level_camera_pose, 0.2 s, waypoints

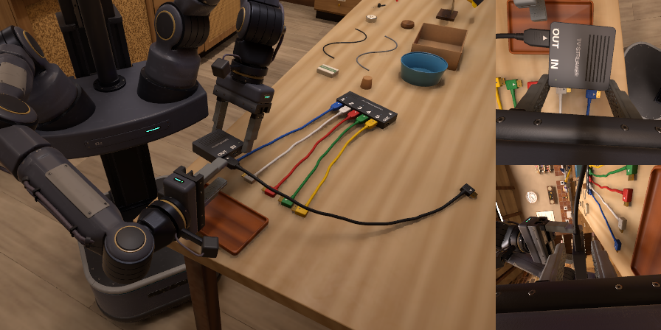R -55 504 556, 53 8 84, -5 100 -7, 34. L -36 507 667, -25 92 -29, -73 2 68, 74. Camera 616, 0 66 76, 100 1 0
R486626389553508584495600493034 L491627417475592471427502568074

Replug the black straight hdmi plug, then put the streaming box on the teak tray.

R490626395553508584495600493024 L491627417475592470426502568055
